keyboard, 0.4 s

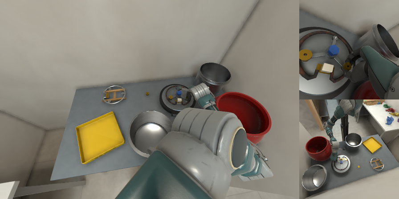R 268 631 439, 1 100 -1, 31 1 95, 19, tips 16 30 124, 24 65 125, 6 64 125, -10 40 61, -21 39 55. Base. Head -48 56. Camera 733, 0 83 56, 100 0 0

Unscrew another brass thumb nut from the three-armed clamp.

> d1 r1 q12 x15 ring 0 1 -3 little 0 1 -2
